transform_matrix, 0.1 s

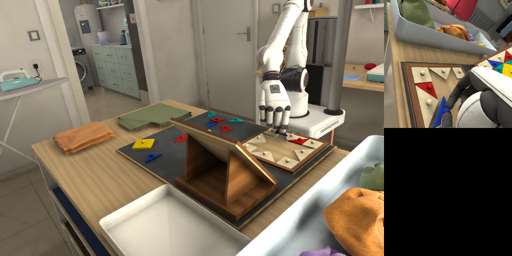R 441 200 46, 0 0 -100, 69 73 -1, 1, tips 24 49 154, 26 80 157, 9 63 94, -14 59 84, -30 57 76. Base. Camera 1250 775 510, -53 -75 -40, -79 61 -10
matrix: -0.725 0.688 -0.003 0.441 0.688 0.725 -0.005 0.200 -0.001 -0.005 -1.000 0.046; gripper: 0.001; thumb: 0.024 0.049 0.154; index: 0.026 0.080 0.157; middle: 0.009 0.063 0.094; ring: -0.014 0.059 0.084; little: -0.030 0.057 0.076
base: 0.000 0.000 0.000

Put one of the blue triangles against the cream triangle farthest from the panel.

matrix: -0.727 0.686 -0.003 0.441 0.686 0.727 -0.002 0.200 0.001 -0.004 -1.000 0.046; gripper: 0.000; thumb: 0.025 0.052 0.153; index: 0.027 0.078 0.156; middle: 0.009 0.062 0.095; ring: -0.014 0.059 0.085
